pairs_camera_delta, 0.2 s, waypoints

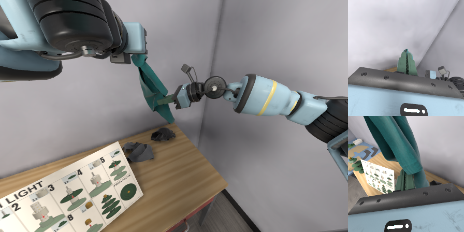R -52 -59 465, -89 17 42, 25 -57 78, 2. L -114 -191 334, 3 -33 94, 100 2 -2, 3. Base. Head -6 34. Camera 1452, 0 -82 -57

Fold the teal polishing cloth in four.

R: position x=+26 y=-7 z=-9 rotation rx=-1.8 ry=-1.2 rz=-7.5 grip=-2 | L: position x=-5 y=+13 z=-10 rotation rx=-0.5 ry=+4.3 rz=+2.6 grip=-3 | base forward=+0 left=+0 turn_left=+0.0
